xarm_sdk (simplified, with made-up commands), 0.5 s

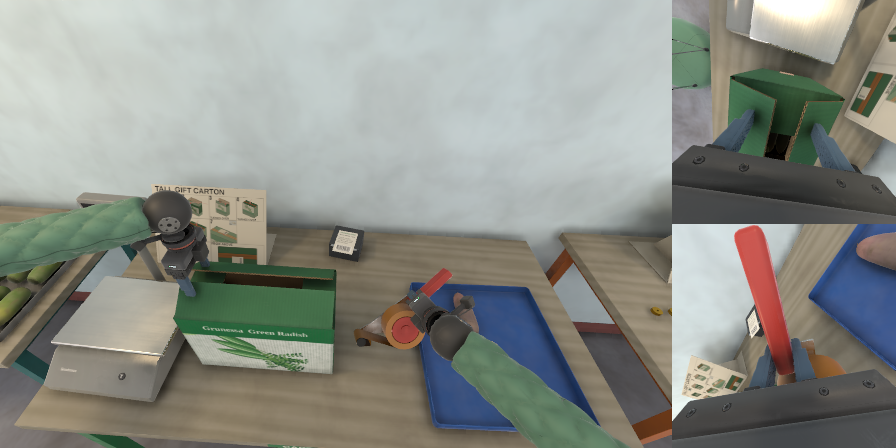R 863 -491 216, 81 13 -57, -32 -71 -63, 22. L 829 67 307, 0 0 -100, 100 0 0, 80. Base. Camera 384 -285 915, 74 2 -68, 5 -100 2
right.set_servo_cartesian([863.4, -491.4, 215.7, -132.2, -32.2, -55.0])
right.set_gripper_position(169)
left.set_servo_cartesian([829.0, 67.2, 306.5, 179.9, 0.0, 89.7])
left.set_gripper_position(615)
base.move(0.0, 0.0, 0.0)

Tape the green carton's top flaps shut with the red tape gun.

right.set_servo_cartesian([848.2, -510.8, 248.6, -107.1, -33.7, -76.1])
right.set_gripper_position(0)
left.set_servo_cartesian([829.5, 67.2, 288.0, 180.0, -0.1, 89.8])
base.move(-0.1, -0.1, 0.0)
